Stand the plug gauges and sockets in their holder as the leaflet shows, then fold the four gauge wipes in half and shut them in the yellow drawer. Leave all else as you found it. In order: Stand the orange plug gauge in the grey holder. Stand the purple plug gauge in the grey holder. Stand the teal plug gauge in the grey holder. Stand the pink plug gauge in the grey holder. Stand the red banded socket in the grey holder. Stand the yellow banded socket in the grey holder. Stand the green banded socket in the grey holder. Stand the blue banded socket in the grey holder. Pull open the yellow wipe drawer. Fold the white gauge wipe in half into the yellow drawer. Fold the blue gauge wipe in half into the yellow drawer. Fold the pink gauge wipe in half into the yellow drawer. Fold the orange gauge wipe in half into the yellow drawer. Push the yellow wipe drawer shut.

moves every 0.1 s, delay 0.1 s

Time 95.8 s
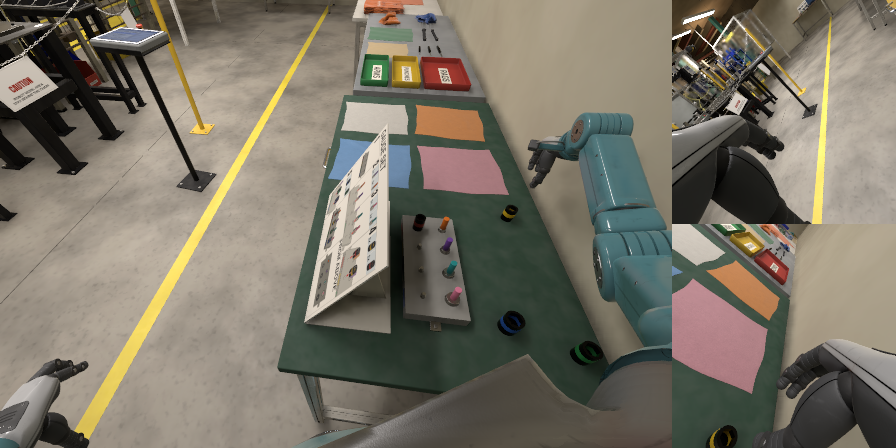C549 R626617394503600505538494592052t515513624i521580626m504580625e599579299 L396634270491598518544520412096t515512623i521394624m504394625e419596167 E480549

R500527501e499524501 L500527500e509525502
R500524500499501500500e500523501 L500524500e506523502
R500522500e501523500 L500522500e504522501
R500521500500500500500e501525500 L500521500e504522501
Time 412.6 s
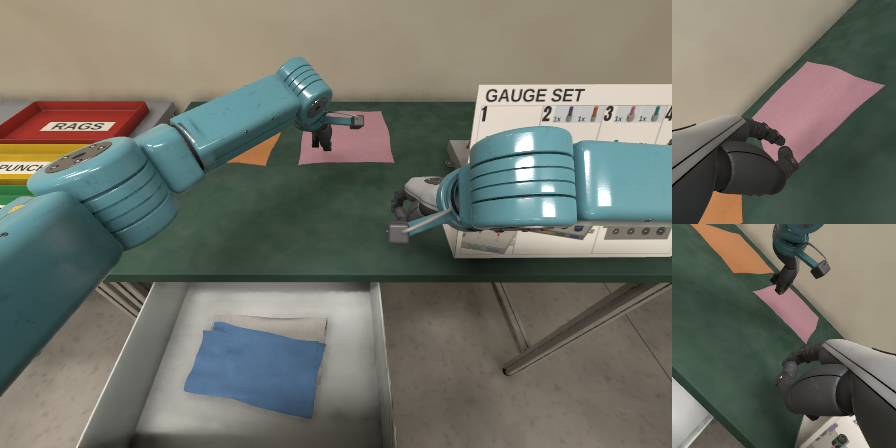C549 R529584316500600500493500600000t532578594i529610621m505540564e604543289 L491595384500600502500502400009t530450618i525392623m506459592e444549302 E500549

Lt488543501i497501501m499445520
Lt492524496i499500500m500471503
Lt496511497m500489499
hold
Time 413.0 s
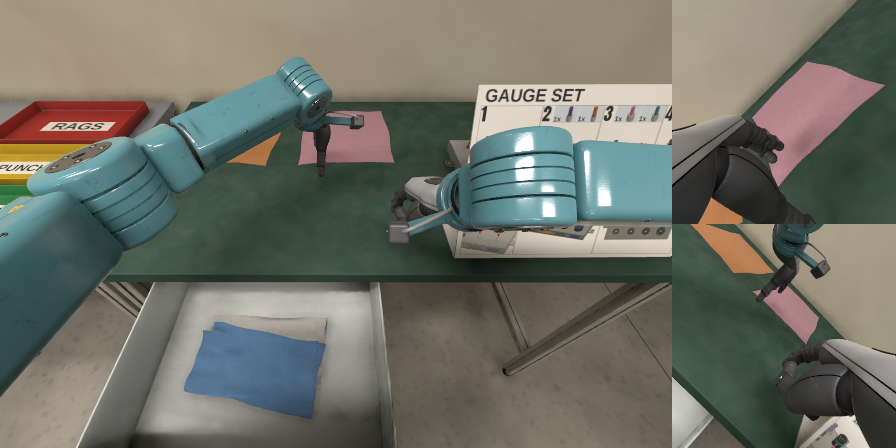C549 R529584316500600500493500600000t532578594i529610621m505540564e604543289 L491595384500600502500502400096t516508624i521395624m504397626e444549302 E500549

hold
Rt500500501
Rt500490512i498499501m500499507
Rt496468526i496498502m500504531
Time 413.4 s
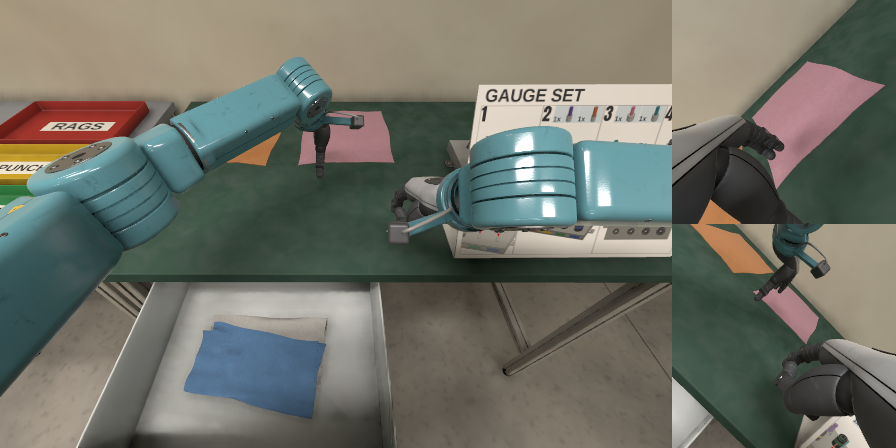C549 R529584316500600500493500600000t532576597i528610622m505540566e604543289 L491595384500600502500502400096t515512623i521395624m504394625e444549302 E500549

Rt490432530i494496502m499526553
Rt487427519i494496502m499559551
Rt487443504
Rt491471496
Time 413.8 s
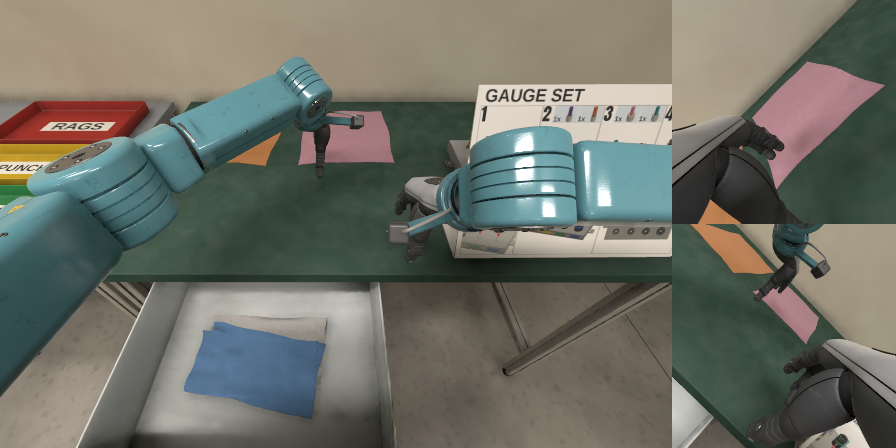C549 R529584316500600500493500600081t520501627i521607624m504588626e604543289 L491595384500600502500502400096t515512623i521395624m504394625e444549302 E500549

Rt495486496m500518499
Rm500511499
hold
Rt500499500
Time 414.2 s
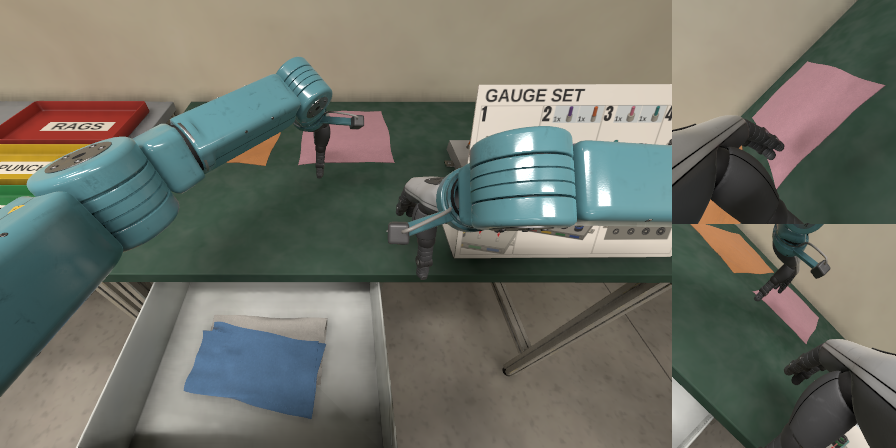C549 R529584316500600500493500600096t515488623i521606624m504605625e604543289 L491595384500600502500502400096t515512623i521395624m504394625e444549302 E500549

E511503
E537510
E571520
E600529
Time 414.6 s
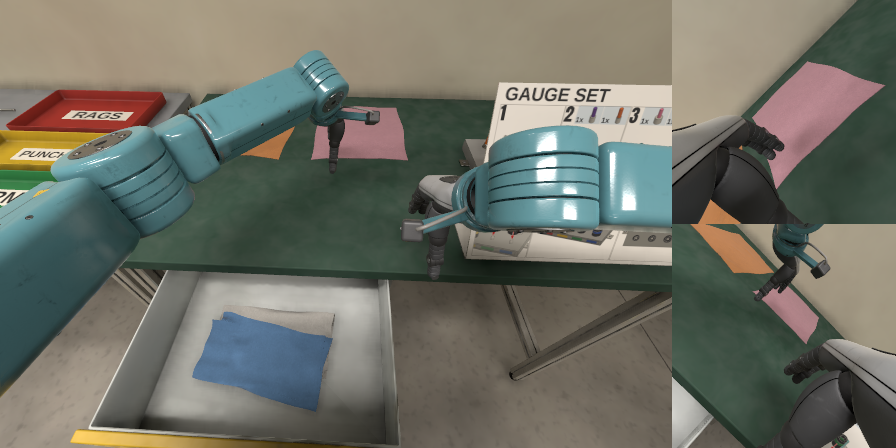C551 R540583312500600500506500600096t515488623i521606624m504606625e611542276 L511594384500600502487502401096t515512623i521395624m504394625e454548309 E507551

E615533
E612532
E591526
E557516
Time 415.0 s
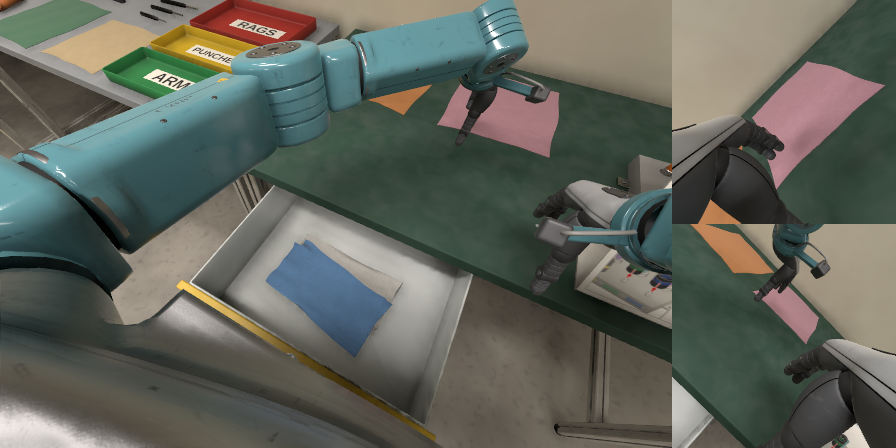C559 R573580288500600500551500586096t515488623i521606624m504606625e620540223 L580592364501600502443502418096t515512623i521395624m504394625e495546324 E535559

hold
hold
hold
hold
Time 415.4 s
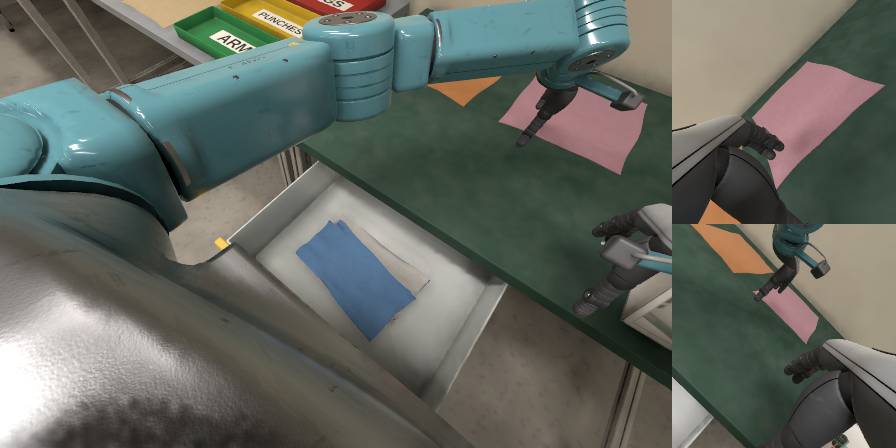C560 R578580281500600500559500581096t515488623i521606624m504606625e618539211 L593591356502600502436502423096t515512623i521395624m504394625e504545324 E540560

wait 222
L499500501 B499500499
L498500503500499500500 B499500497
L496500503 B500500496
L495500504500499500500 B500500495
L495501505499499500500 B499500495
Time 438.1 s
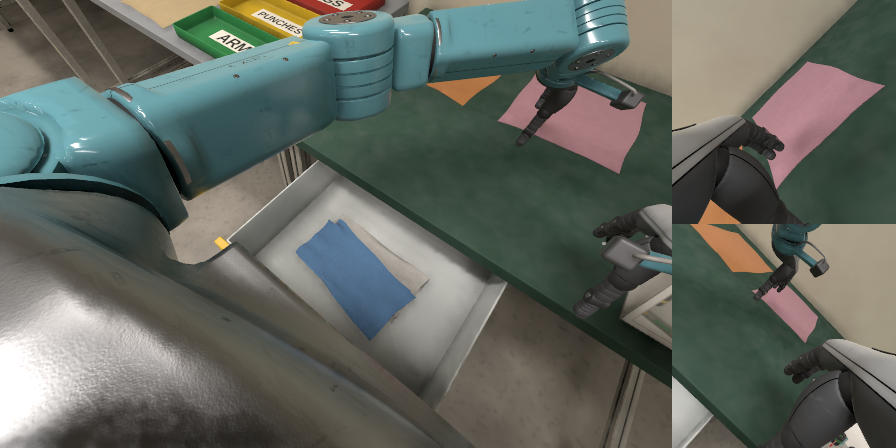C560 R578580281500600500559500581096t515488623i521606624m504606625e618539211 L592591358502600502436503423096t515512623i521395624m504394625e503545325 E540560

L493500506500498500500 B499500493
L492499506500498500500 B499500492
L491500508500498501500 B499500491
L490501509500498501500 B499500490
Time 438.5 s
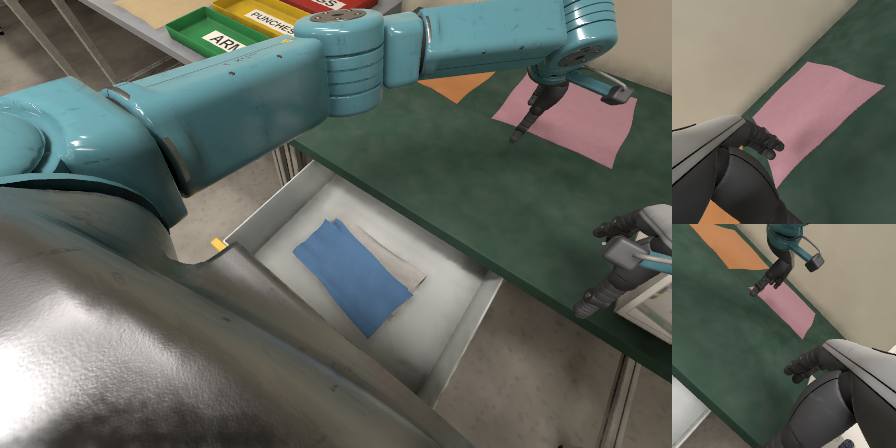C560 R578580281500600500559500581096t515488623i521606624m504606625e618539211 L589591360502600502438502421096t515512623i521395624m504394625e501546327 E540560

L489500509500498500500 B499501488
L488500510500497500500e489498508 B499501487
L487500510500497500500 B499500487
L486500511500497500500 B499500486
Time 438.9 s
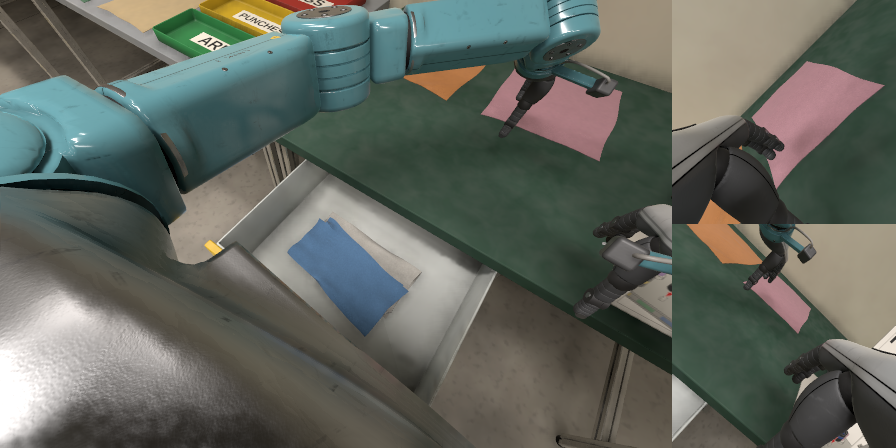C560 R578580281500600500559500581096t515488623i521606624m504606625e619539211 L584591364501600502441502419096t515512623i521395624m504394625e497545330 E540560

L485500511500497500500 B498500485
L483500513500497500500 B498500484
L482500513500496500500 B498500483
L482500513500496500500 B498500482
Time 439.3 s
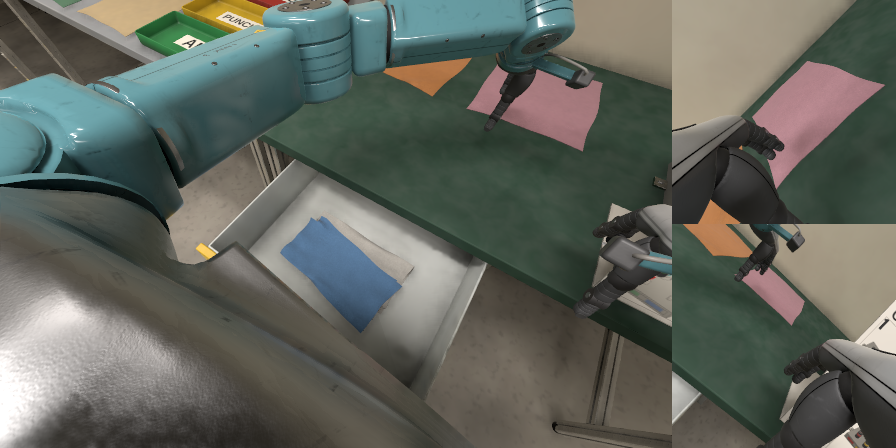C560 R578580281500600500559500581096t515488623i521606624m504606625e618539210 L577591369501600502445502417096t515512623i521395624m504394625e491546334 E540560

L481500513500496500500 B498500481
L479500514500496500500 B498500480
L479500514500496500500 B498500479
L478500514500496500500 B498500479
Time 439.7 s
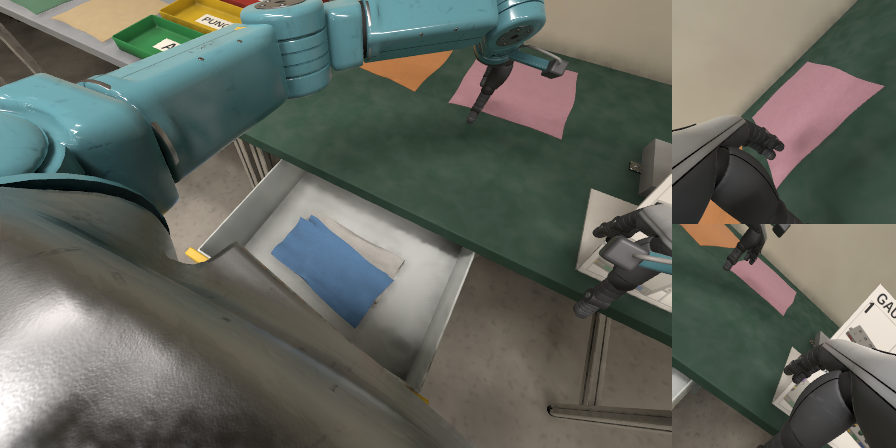C560 R578580281500600500559500581096t515488623i521606624m504606625e618539210 L569591374501600502450502413096t515512623i521395624m504394625e484547337 E540560

L477500514499496500500e481497508 B498500479
L476500514499496500500 B498500478
L475500514500495500500 B498501477
L475500513500495500500 B497501477
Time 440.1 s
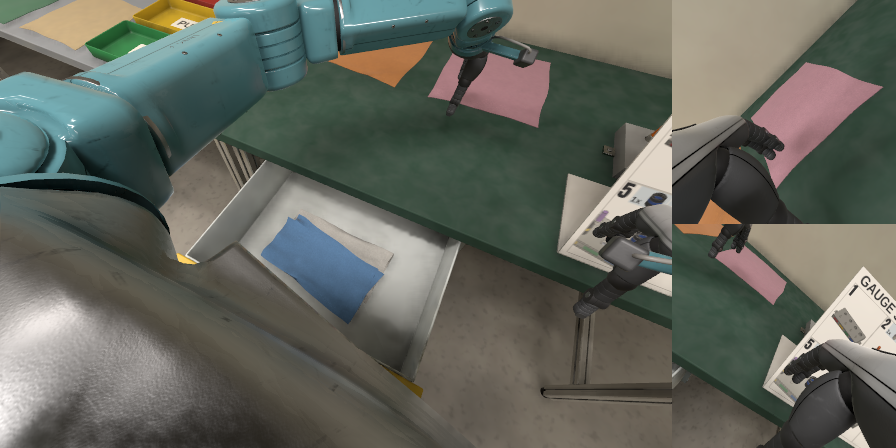C560 R578580281500600500559500581096t515488623i521606624m504606625e618539210 L560591380501600502455502411096t515512623i521395624m504394625e476547341 E540560

L474500514500495500500 B497500477
L473500513500495501500 B498500476
L473500512500495501500 B498500476
L472500513500495500500 B497500476
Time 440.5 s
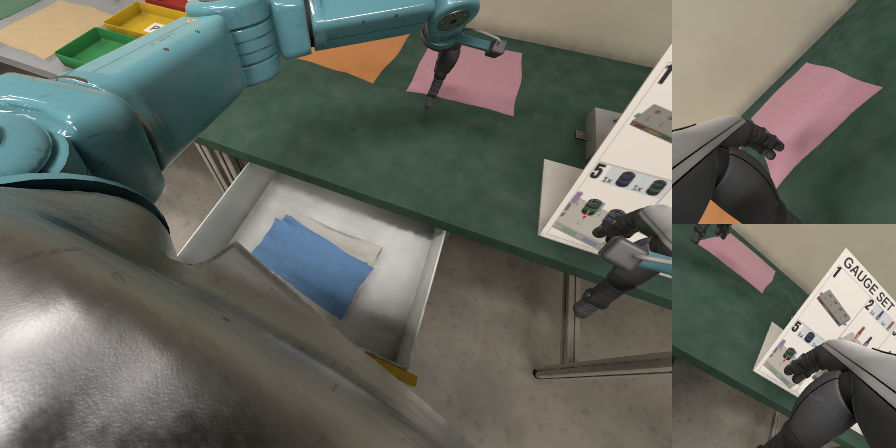C560 R578580281500600500559500581096t515488623i521606624m504606625e618539210 L548591386501600502462502407096t515512623i521395624m504394625e468547343 E540560

L471500513500495500500 B497500475
L471500511500495500500 B498500475
L471501511500495500500e477496503 B498500475
L471501511500495500500 B497500475
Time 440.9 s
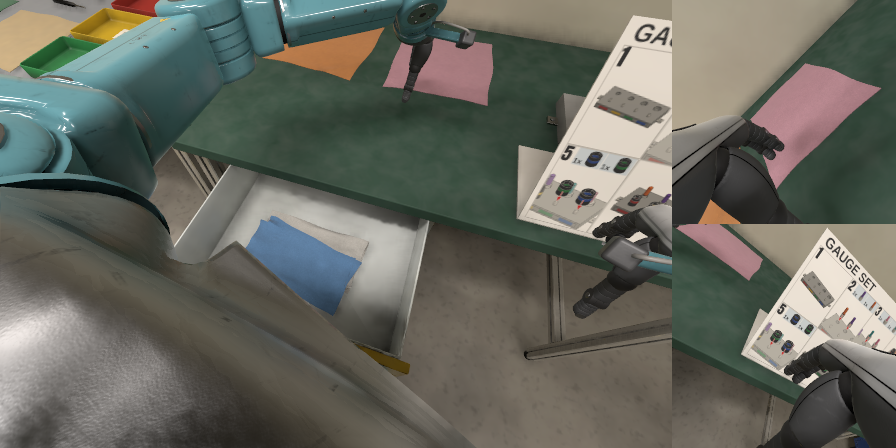C560 R578580281500600500559500581096t515488623i521606624m504606625e618539210 L536591391501600502469502405096t515512623i521395624m504394625e458547344 E540560

L470499510500495500500 B497501475
L470499509499495500500 B497501475
L470501509499495500500 B498500476
L471501508500495500500 B498500476
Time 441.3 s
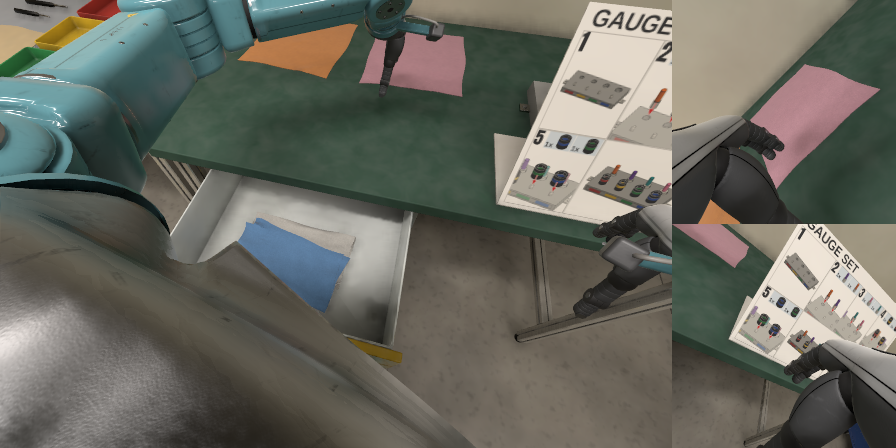C560 R578580281500600500559500581096t515488623i521606624m504606625e618539210 L524591395501600502476502403096t515512623i521395624m504394625e449547344 E540560

L471499508500495500500 B498500476
L471499507500495500500 B497500476
L471500507500495501500 B497500476
L472500506500495501500 B498500477
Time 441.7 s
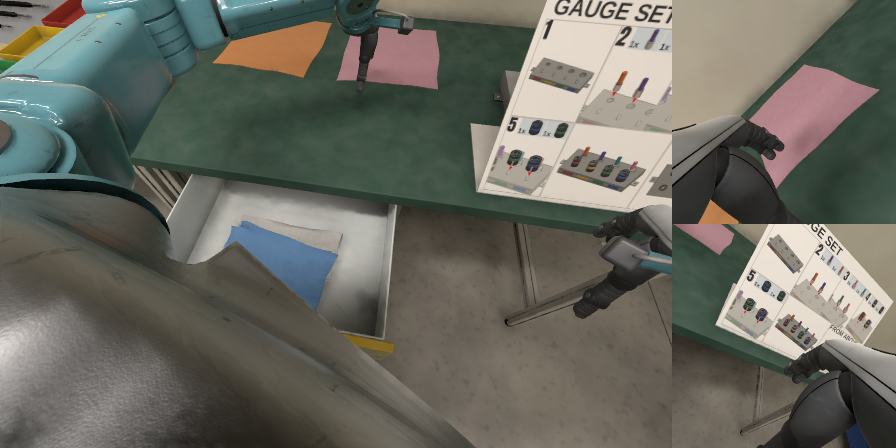C560 R578580281500600500559500581096t515488623i521606624m504606625e618539210 L512591398501600502483502401096t515512623i521395624m504394625e440546343 E540560

L472500505500495500500 B498500477
L472501505500496500500 B498500478
L473500504500496500500 B498500478
L474500503500496500500 B498500479
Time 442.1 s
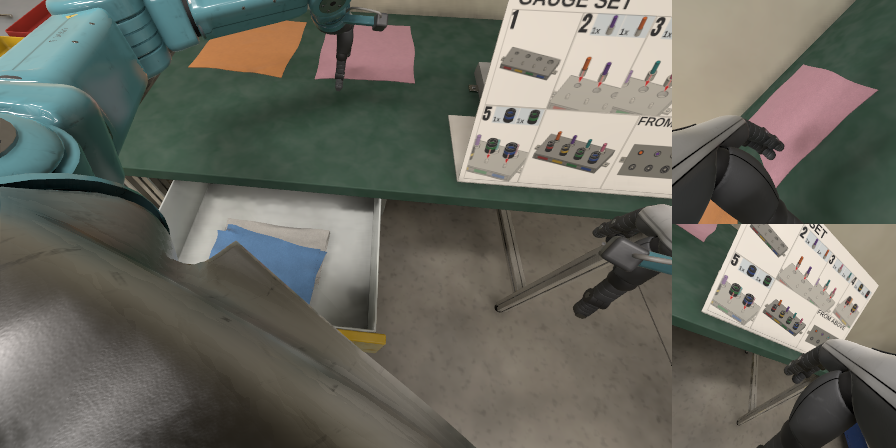C560 R578580281500600500559500581096t515488623i521606624m504606625e618539210 L500591400500600502489502401096t515512623i521395624m504394625e431545341 E540560

L475500503500495500500 B498501480
L475500503500495500500 B498501481
L476500502500496500500 B498500481
L478500502500497500500 B498500482
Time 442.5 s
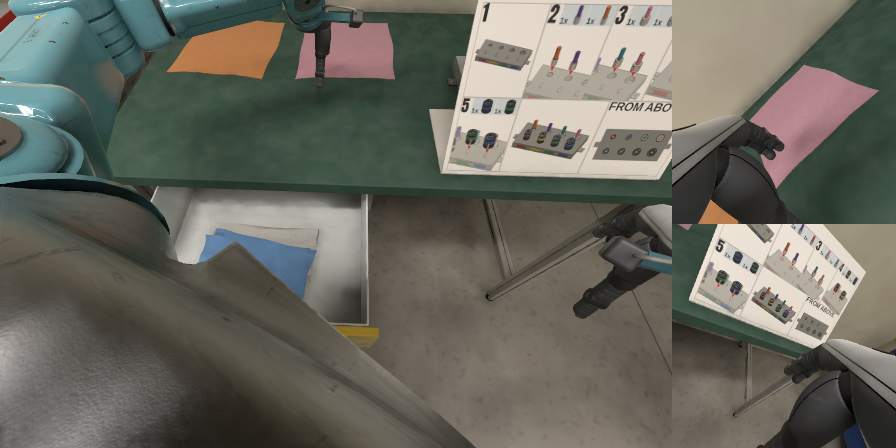C560 R578580281500600500559500581096t515488623i521606624m504606625e619539210 L489591401500600502496502400096t515512623i521395624m504394625e424544338 E540560

L480500501500497500500 B498500482
L479500501500497500500 B498500483
L480500501500497500500 B498500485
L482500501500497500500 B498500486
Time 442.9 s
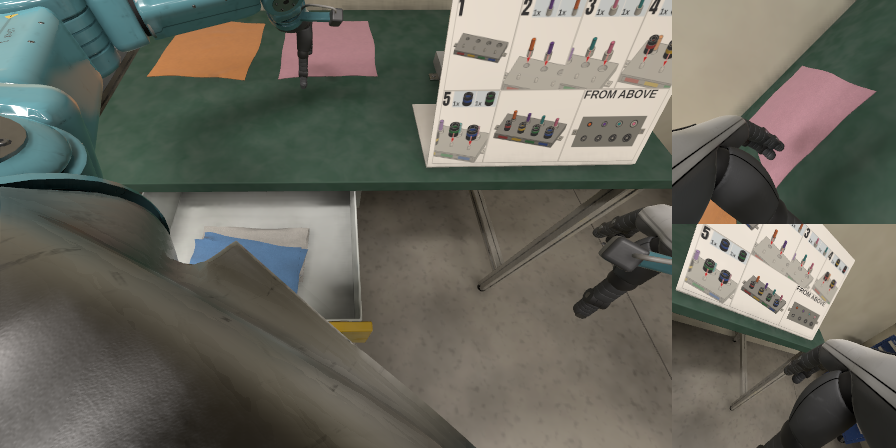C560 R578580281500600500559500581096t515488623i521606624m504606625e618539211 L481591402500600502500502400096t515512623i521395624m504394625e418543336 E540560

L483500500499497500500 B499500486
L484500500499497500500 B499500487
L486500500500497500500 B499500489
L487500500 B499500490
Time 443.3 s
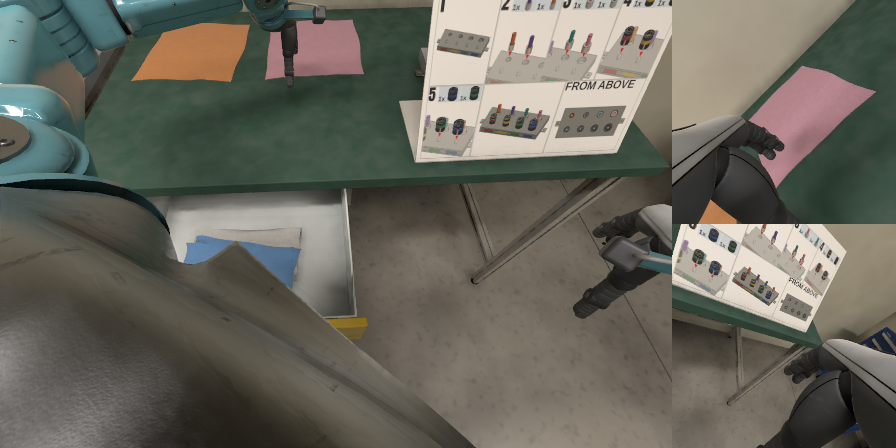C560 R578580281500600500559500581096t515488623i521606624m504606625e618539211 L474591402500600502505502400096t515512623i521395624m504394625e414542334 E540560

L488500500500498500500 B499500490
L490501500 B499500491
L491500500500499500500 B499500493
L492500500500499500500 B499500494
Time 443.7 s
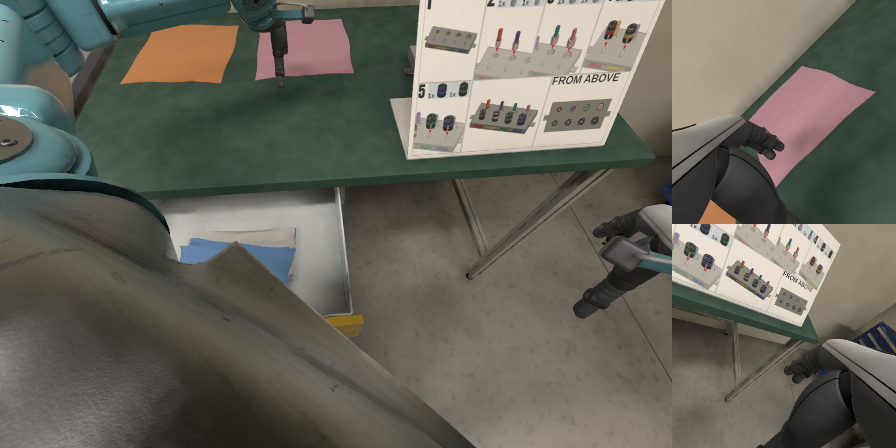C560 R578580281500600500559500581096t515488623i521606624m504606625e618539211 L469591402500600502507502400096t515512623i521395624m504394625e411541332 E540560

L494500500 B500500495
L495500500500499500500 B500500496
L497500500
B500500499
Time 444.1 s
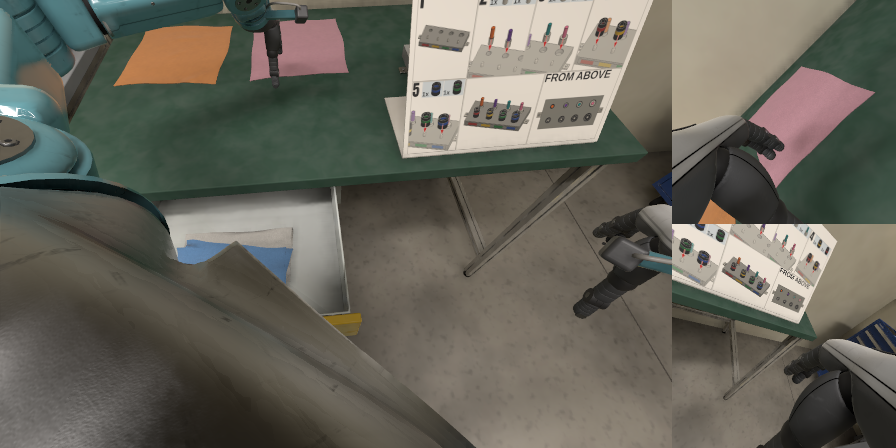C560 R578580281500600500559500581096t515488623i521606624m504606625e618539211 L466591402500600502509502400096t515512623i521395624m504394625e410540331 E540560

L499500499
hold
L500500500
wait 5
L504503515t500493501i500507501m500503500
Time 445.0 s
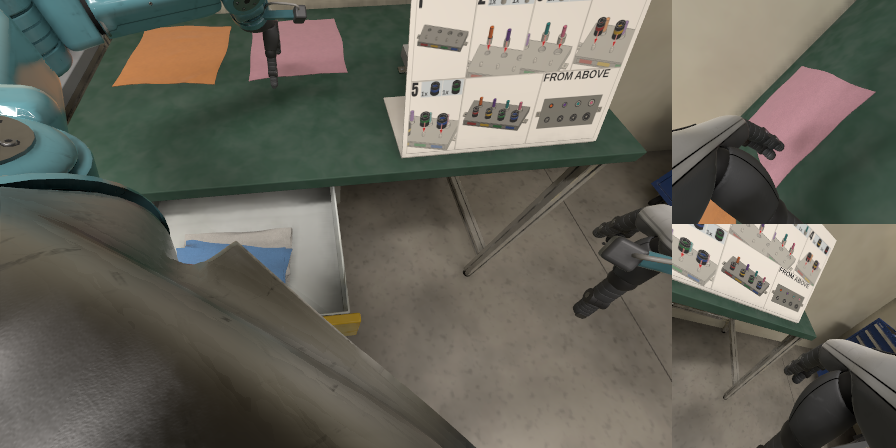C560 R578580281500600500559500581096t515488623i521606624m504606625e618539211 L466591401500600502509502400096t515512623i521395624m504394625e410540331 E540560

L509507530500501500500t500487501i500513501m500508500
L512509537499502500500t500484501i500515501m500512500
L512508538t500487500i500513500m500512500
L511507537500501500500t500494500i500506500m500512500
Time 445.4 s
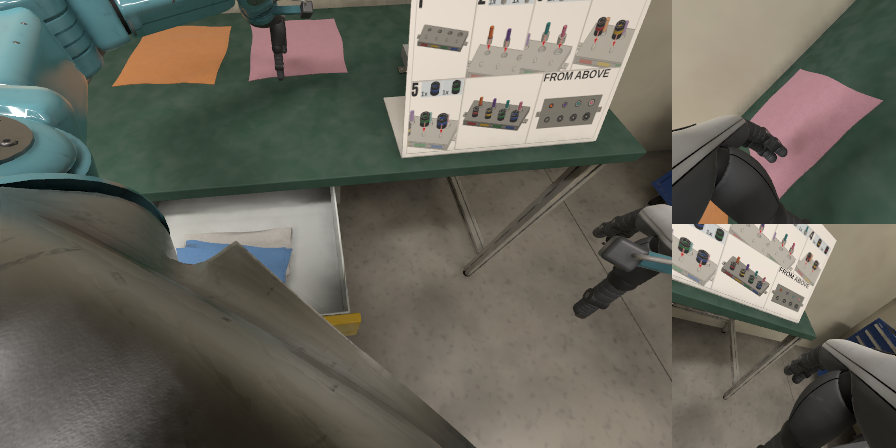C560 R578580281500600500559500581096t515488623i521606624m504606625e618539211 L470594413500600500507500400076t516498624i521409625m504404625e421544337 E540560

L511508536500502501500t500493500i500506500m500512500
L510510530t500493500i500505500m500512500
L507511524i500505500m500505500
L505511521t500496500i500505500m500505500
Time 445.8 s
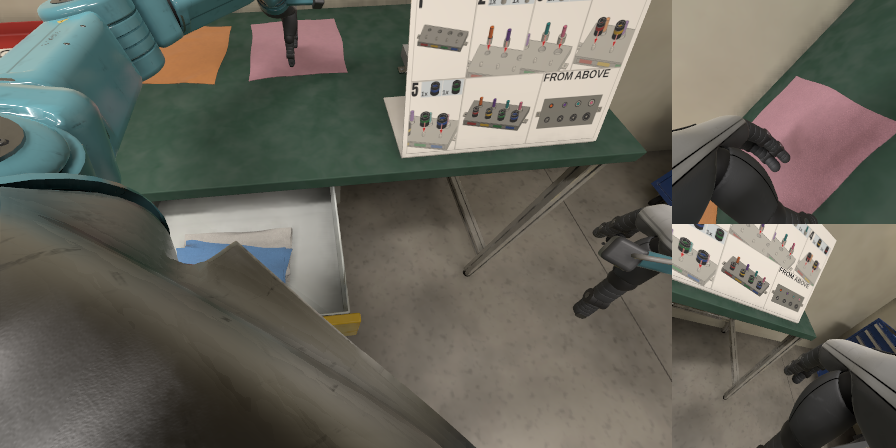C560 R578580281500600500559500581096t515488623i521606624m504606625e618539211 L474598426500600499505499400056t516489624i521417625m504419625e436547342 E540560

L505511518t500496500i500505500
L504508511t500498500i500502500m500501500
Lt500490499i500506499m500503499
Lt499500500i500501500m500501500
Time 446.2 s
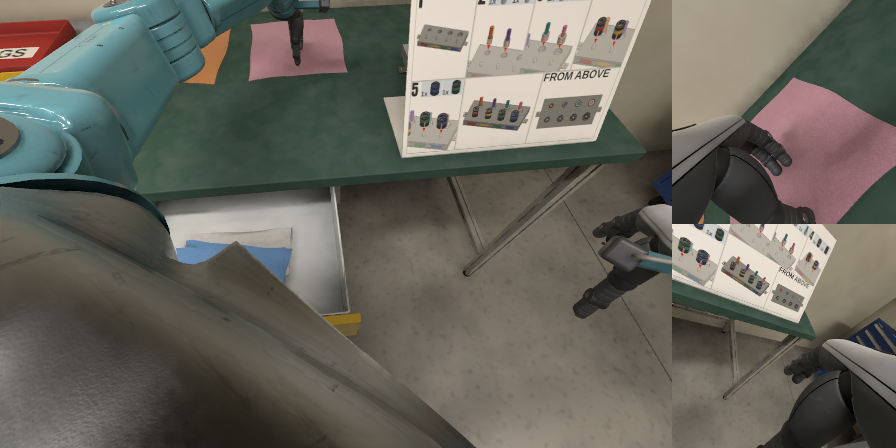C560 R578580281500600500559500581096t515488623i521606624m504606625e618539211 L475602432500600500505500400049t516485624i521422625m504421625e444548343 E540560

Lt500494500i500505500m500504500
Lt500503501i500498501m500500501
L500502501t500502500
L499506501
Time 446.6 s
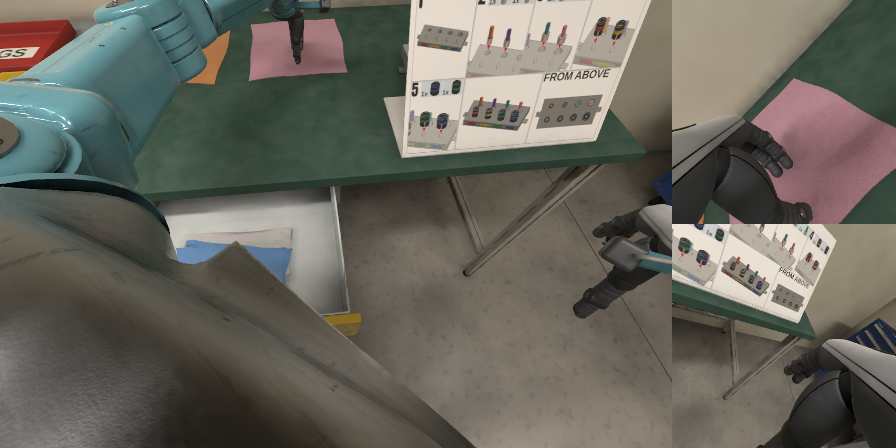C560 R578580281500600500559500581096t515488623i521606624m504606625e618539211 L476602433500600500505500400043t515482625i521424626m504424626e444548343 E540560

L499509500m500499500
L499510500
L499509500
L500507501
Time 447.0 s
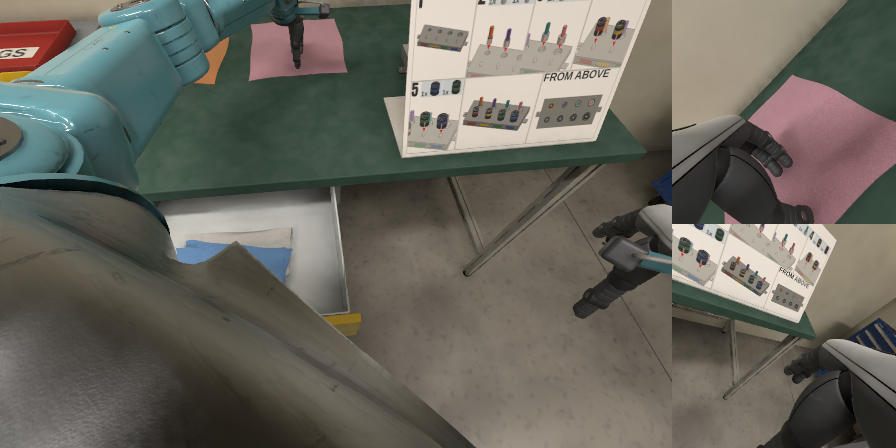C560 R578580281500600500559500581096t515488623i521606624m504606625e618539211 L475605433500600500505500400046t515484624i521423626m504423626e445550343 E540560

L500505501
L500504500
L500504500
hold
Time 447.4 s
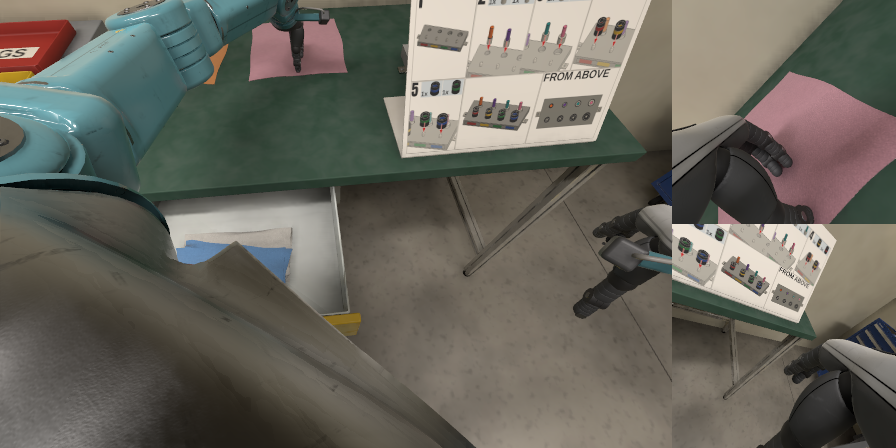C560 R578580281500600500559500581096t515488623i521606624m504606625e618539212 L475607433500600501505501400046t515484624i521423626m504422626e445551343 E540560

hold
Li500500499
hold
Lt500498501i500502500m500502500
Lt500495500i500503500
Lt501489499i500507500m500504499
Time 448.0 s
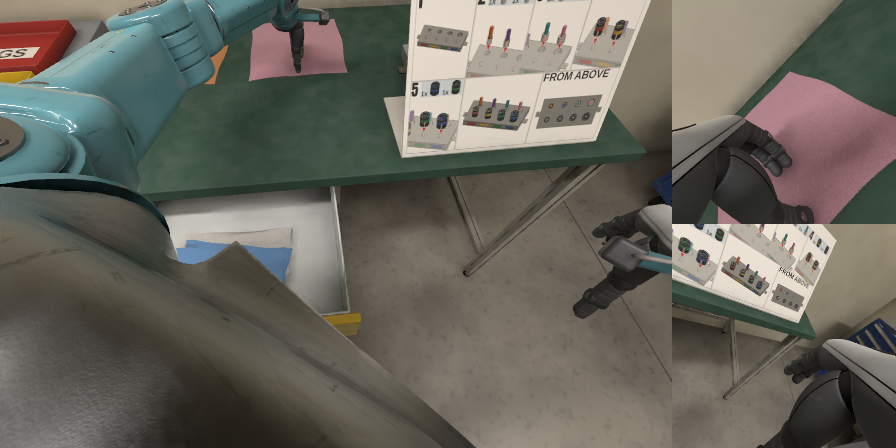C560 R578580281500600500559500581096t515488623i521606624m504606625e618539212 L475607433500600501505501400045t515484625i521424625m504423626e446551343 E540560

L500503501t501480496i499512498m500507498
L500503502t502474494i499515497m500509498
L500502503t502478494i500512497m500508498
L500501502t501489497m500506499
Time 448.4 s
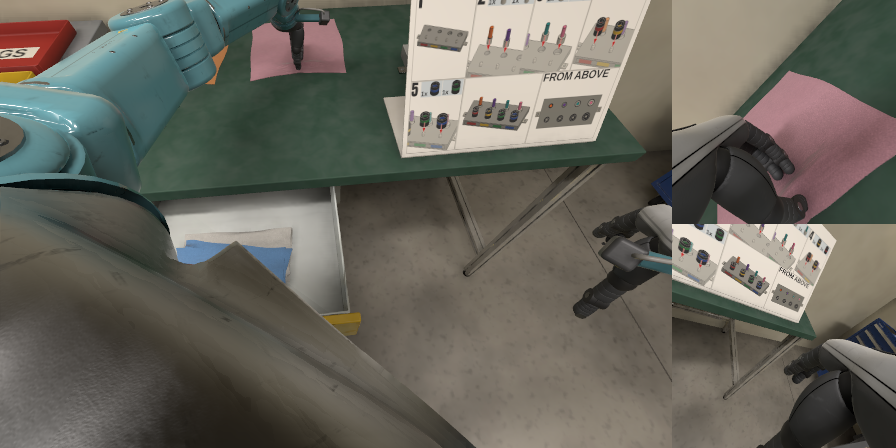C560 R578580281500600500559500581096t515488623i521606624m504606625e618539211 L475608433500600500505500400014t516463621i520438623m504431624e447551343 E540560

L500500501t499515505i501491503m500499502
L500500502t498516505i500492503m500498502
Lt499509503i500495502m500497502
Lt500497500i500502500m500501500
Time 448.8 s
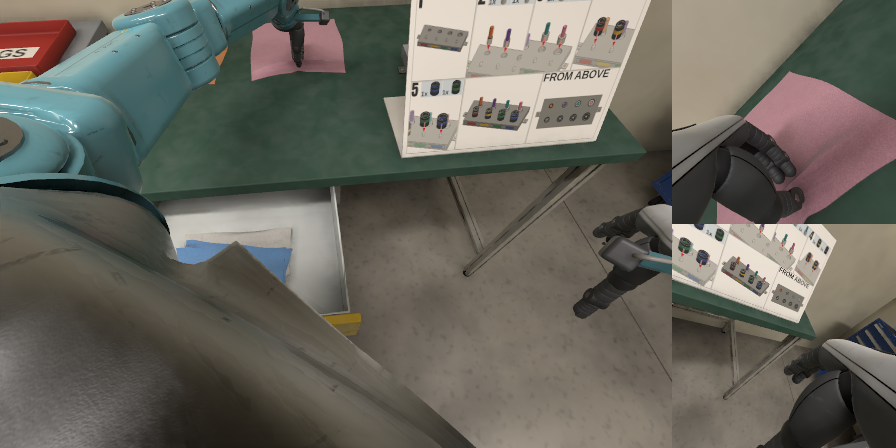C560 R578580281500600500559500581096t515488623i521606624m504606625e618539212 L475607434500600501505501400021t515470623i521435625m504433625e448550343 E540560

L499502501t500493499i500504500
L499502502t501491498i500505499m500503499
Lt501486496i499509498m500505499
L500502501t501487496i499509497m500505499
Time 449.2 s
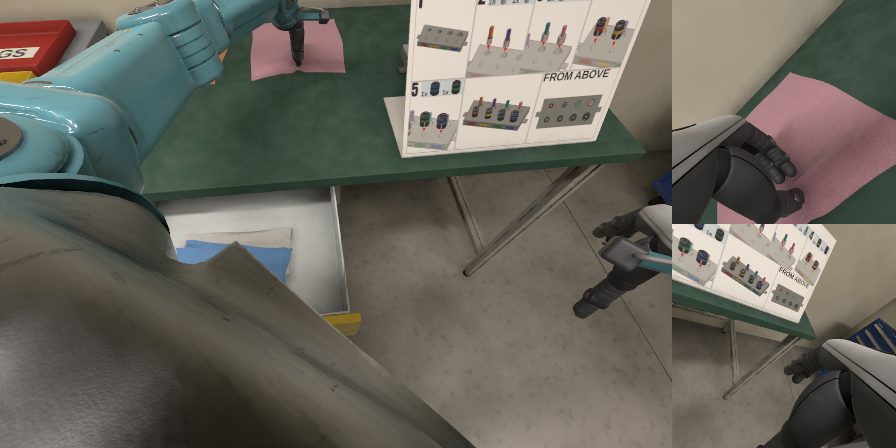C560 R578580281500600500559500581096t515488623i521606624m504606625e618539211 L475607435500600501505501400011t516463622i521439624m504435624e449550343 E540560

L500501501t501487495i499510496m500505498
Lt501491497i500508497m500504499
Lt501494498i500506498m500502500
Lt500496499i500505499
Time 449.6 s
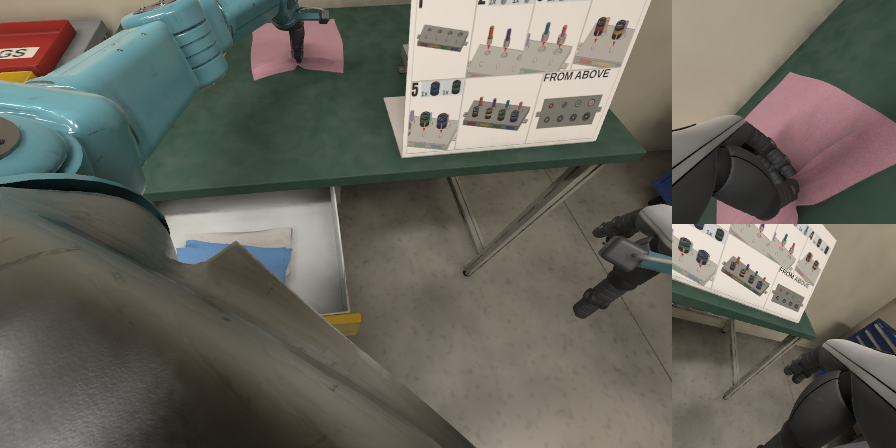C560 R578580281500600500559500581096t515488623i521606624m504606625e618539212 L475608435500600500505500400000t516456620i520442623m504441623e450550343 E540560

Lt500498500i500505499
L500501501t500500501i500503500m500499501
Lt500502501i500502500
L500501500t499503501i500500501m500499501
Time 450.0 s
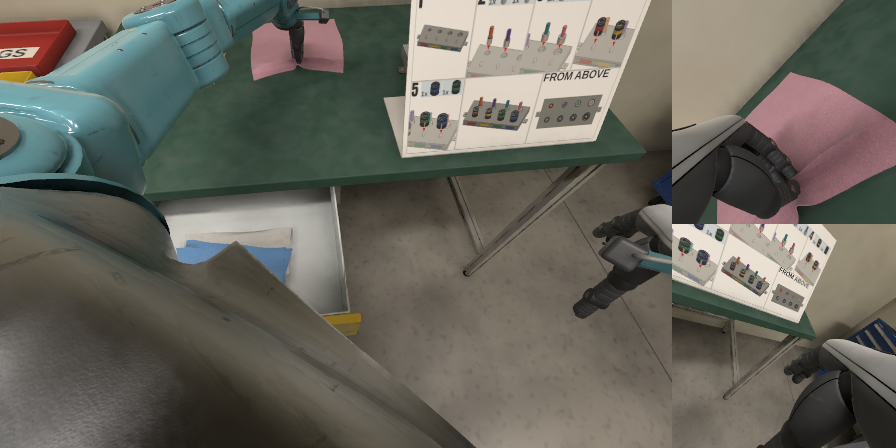C560 R578580281500600500559500581096t515488623i521606624m504606625e618539212 L475607435500600501505501400001t516458622i521443624m504440624e450550343 E540560

Lt500500501i500501500m500500501
L500502500
Lt500499500i500501500m500501500
Lt500494498i500505499m500503499
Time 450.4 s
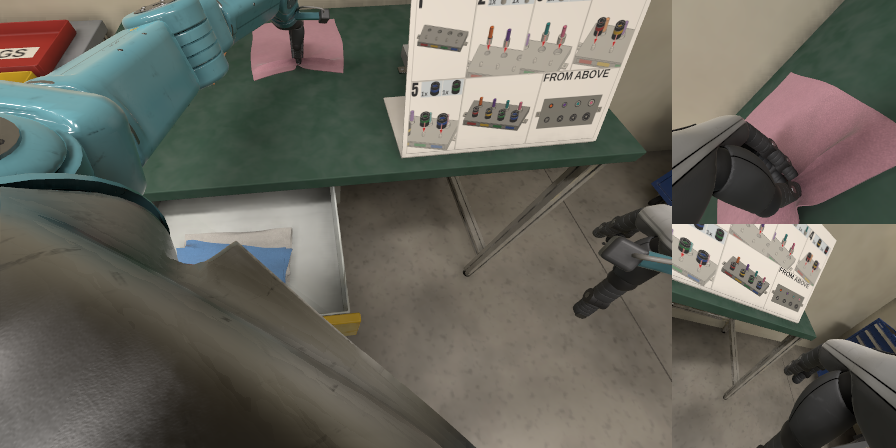C560 R578580281500600500559500581096t515488623i521606624m504606625e618539212 L475607436500600501505501400002t516458623i521444624m504440625e450550343 E540560

Lt501492497i500507498m500504499
L500502500t502485494i500511496m500506498
L500502500t502478490i499515494m501507498
Lt502478489i499516493m501505498
L501501500t502477489m500504498
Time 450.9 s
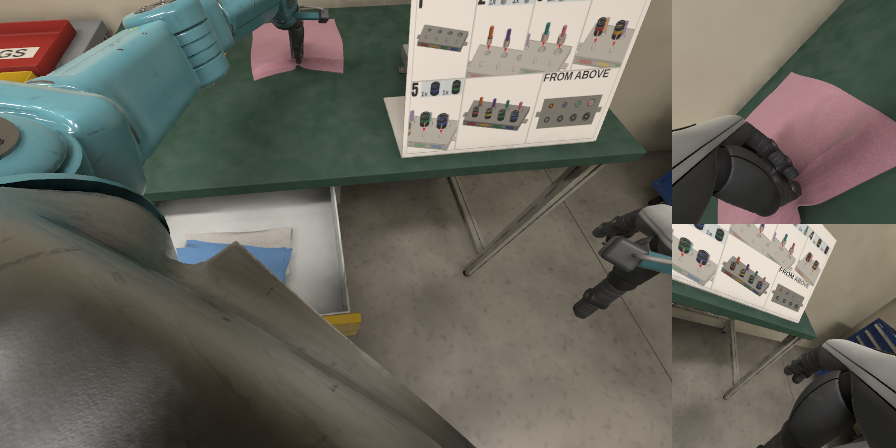C560 R578580281500600500559500581096t515488623i521606624m504606625e618539212 L475607436500600501505501400000t516458623i521445624m504447623e451550343 E540560

hold
hold
Lt502477489i498517493
hold
L500501500m501503499
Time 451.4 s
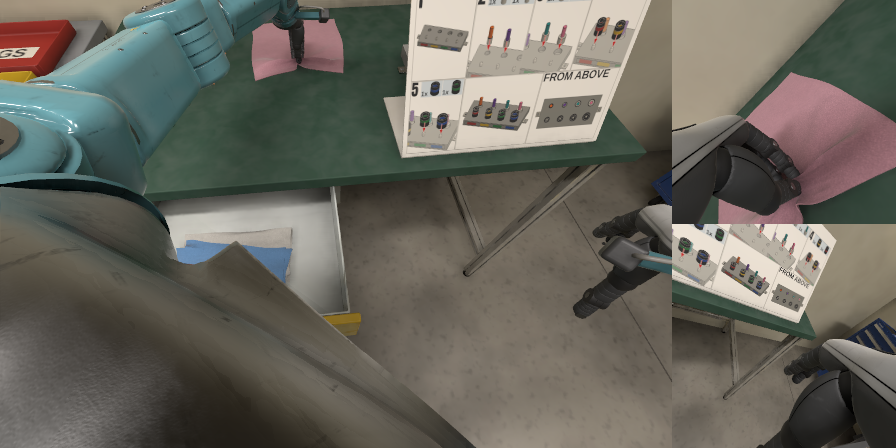C560 R578580281500600500559500581096t515488623i521606624m504606625e618539212 L475607436500600501505501400000t517456623i524445625m504448622e451550343 E540560

Lm501504499
hold
Lt502478489
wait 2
L500500499
L500498498
L500497497
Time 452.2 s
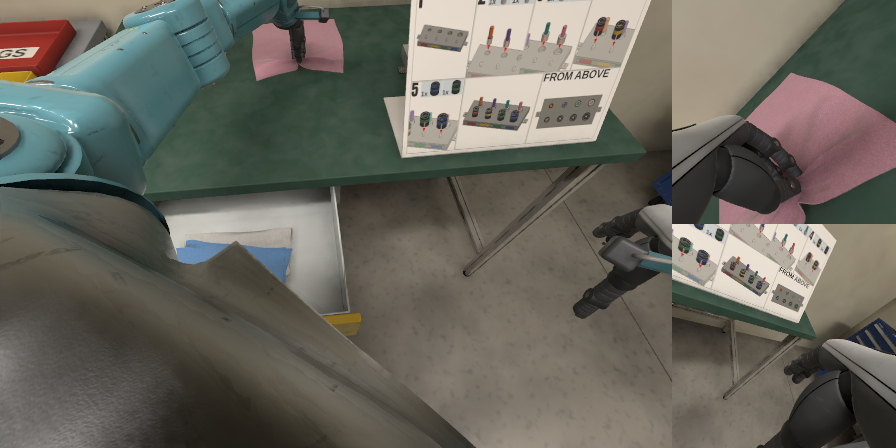C560 R578580281500600500559500581096t515488623i521606624m504606625e618539211 L475607435500600500505500400000t517455622i525446625m505448623e450550343 E540560

L500496497
L500496497
L500496497
L500497494
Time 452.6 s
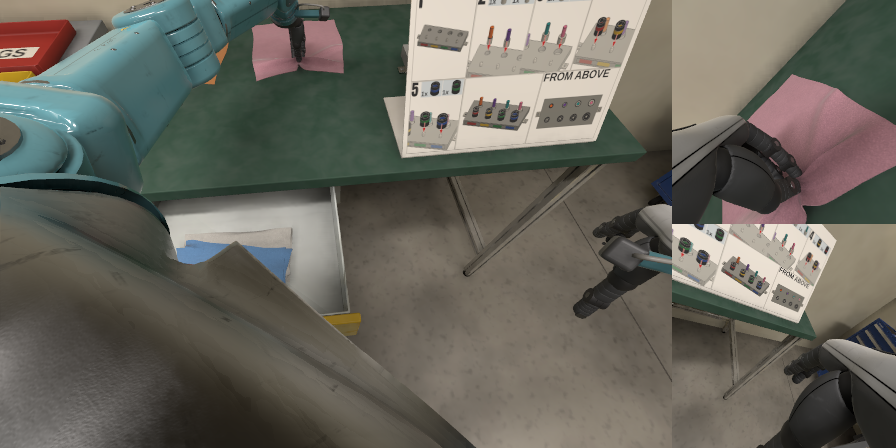C560 R578580281500600500559500581096t515488623i521606624m504606625e618539211 L475605434500600501505501400000t517455622i525446625m505448623e446550343 E540560

L501497491500499500500
L501497489
L502497488e484496498
L501498488499499499500
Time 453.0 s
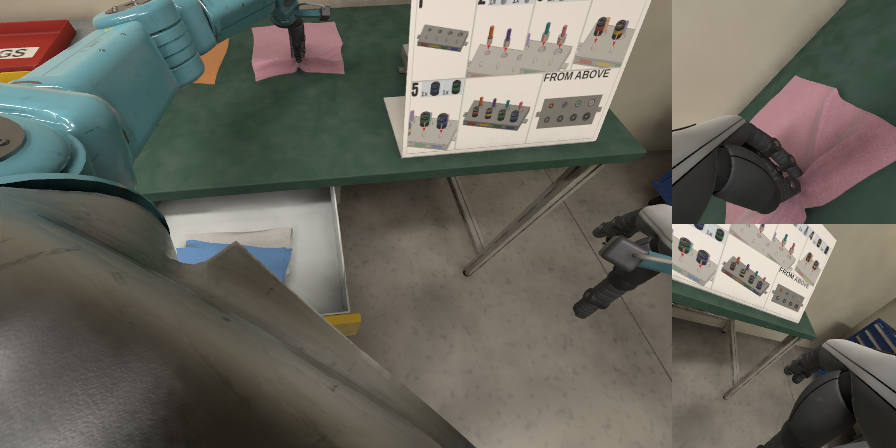C560 R578580281500600500559500581096t515488623i521606624m504606625e618539211 L475604430499600501506501400000t517455622i525446625m505448623e440549342 E540560

L501497488
L501499491
L500500497500500500500
L500500500
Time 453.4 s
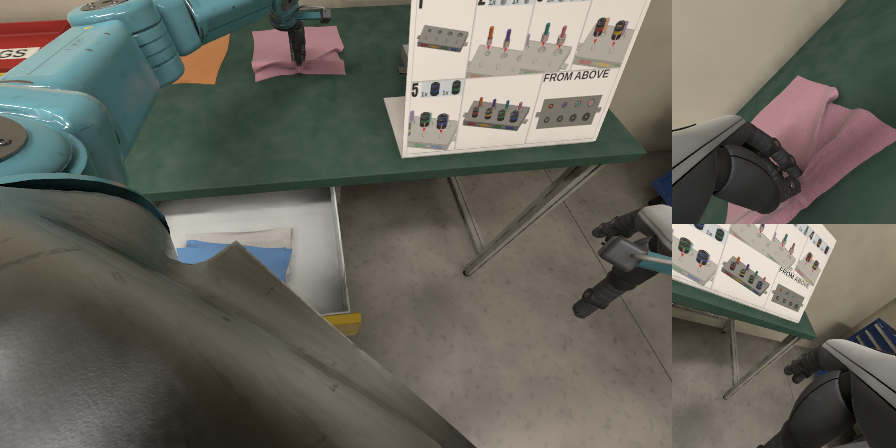C560 R578580281500600500559500581096t515488623i521606624m504606625e618540211 L476604426500600500507500400000t517455622i525446625m505448623e436549341 E540560

hold
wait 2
L500496499500499500500
L500491498
L500489498500499500500
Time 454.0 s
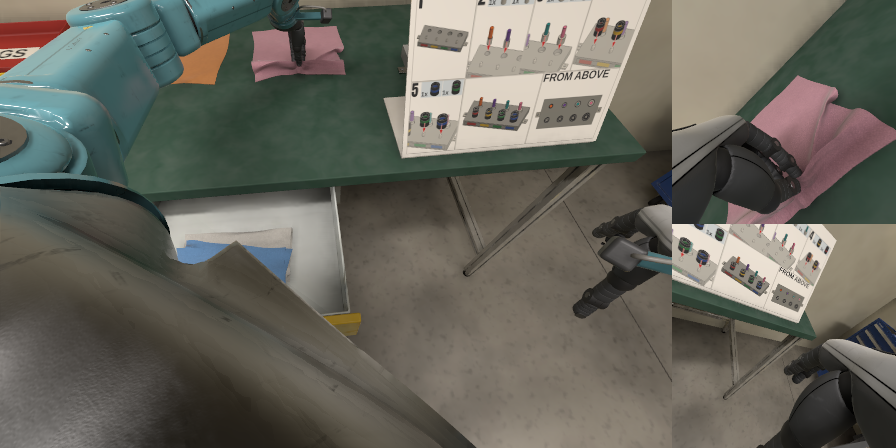C560 R578580281500600500559500581096t515488623i521606624m504606625e618539211 L476603426500600500508500400000t517455622i525446625m505448623e435548341 E540560

L500489498500499500500
L501490495500499500500
L501490492500499500500
L501491490500498500500
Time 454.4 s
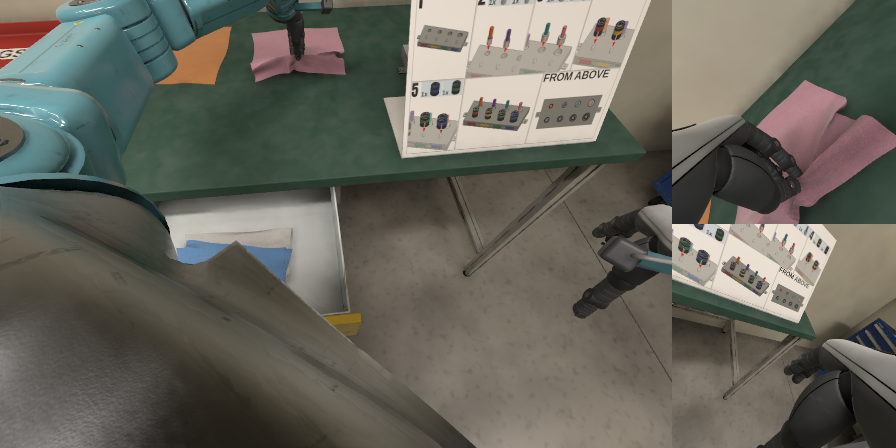C560 R578580281500600500559500581096t515488623i521606624m504606625e618539211 L476598424500600500509500400000t517455622i525446625m505448623e433547341 E540560

L501492491
L501495494
hold
hold
